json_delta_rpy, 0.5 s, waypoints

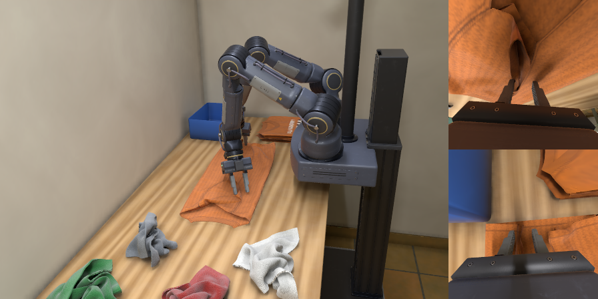R 451 -247 23, -1 -43 -91, -100 1 0, 36. L 349 205 24, -24 40 -88, -85 -52 0, 37. Base. Camera 26 1501 809, 26 -87 -41, -96 -26 -5

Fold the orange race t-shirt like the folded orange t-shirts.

{"right": {"position": {"x": -35.1, "y": 0.4, "z": -0.7}, "grip": 0.31}, "left": {"position": {"x": -29.9, "y": -18.3, "z": 0.1}, "rotation": {"roll": 0.0, "pitch": 0.1, "yaw": 0.0}, "grip": 0.31}}
